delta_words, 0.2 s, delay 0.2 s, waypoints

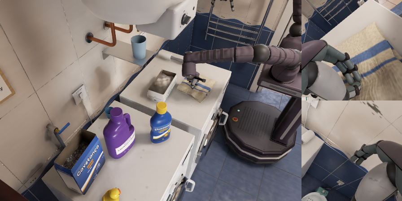R 479 677 1484, 0 100 0, -87 0 50, 114, tips 15 -25 137, 23 109 141, 6 109 141, -9 32 70, -22 32 63. L 273 1019 1074, 1 100 2, -45 2 -89, 0, tips 16 -38 138, 24 -52 140, 6 -53 139, -9 -35 60, -22 -34 54. Camera 1899, 0 73 68, 100 0 0

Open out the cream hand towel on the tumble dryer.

R right 0 tipaway 0t500500500i500500500m500500500r500500500l500500500 L left 5 up 9 near 4 tipaway 2 ccw 3 tipright 1 open 69t499538502i500469501m500469502r500503510l501503507
